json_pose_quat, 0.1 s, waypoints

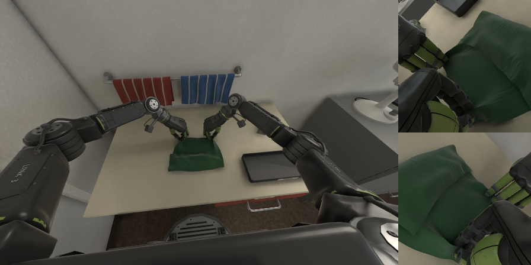R 512 -112 807, 0 0 -100, -15 99 0, 0, tips 15 39 124, 20 52 126, 4 50 125, -12 47 122, -28 49 109. L 519 49 810, 1 -1 -100, 16 99 -1, 0, tips 16 -43 122, 21 -57 125, 4 -56 125, -13 -52 122, -28 -54 109. Base. Head -6 50. Camera 100 -8 1357, 63 -6 -77, -10 -100 0
{"right": {"position": [0.512, -0.112, 0.807], "rotation": [0.000, 0.073, -0.997, -0.001], "gripper": 0.000, "thumb": [0.015, 0.039, 0.124], "index": [0.020, 0.052, 0.126], "middle": [0.004, 0.050, 0.125], "ring": [-0.012, 0.047, 0.122], "little": [-0.028, 0.049, 0.109]}, "left": {"position": [0.519, 0.049, 0.810], "rotation": [0.003, 0.082, 0.997, -0.005], "gripper": 0.000, "thumb": [0.016, -0.043, 0.122], "index": [0.021, -0.057, 0.125], "middle": [0.004, -0.056, 0.125], "ring": [-0.013, -0.052, 0.122], "little": [-0.028, -0.054, 0.109]}, "base": [0.000, 0.000, 0.000], "head": [-0.099, 0.880]}

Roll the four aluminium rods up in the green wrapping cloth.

{"right": {"position": [0.513, -0.112, 0.807], "thumb": [0.017, 0.059, 0.116], "index": [0.020, 0.039, 0.120], "middle": [0.004, 0.046, 0.123]}, "left": {"position": [0.519, 0.051, 0.810], "rotation": [0.002, 0.079, 0.997, -0.002], "thumb": [0.017, -0.056, 0.117], "index": [0.020, -0.046, 0.121], "middle": [0.004, -0.052, 0.123]}, "head": [-0.097, 0.879]}
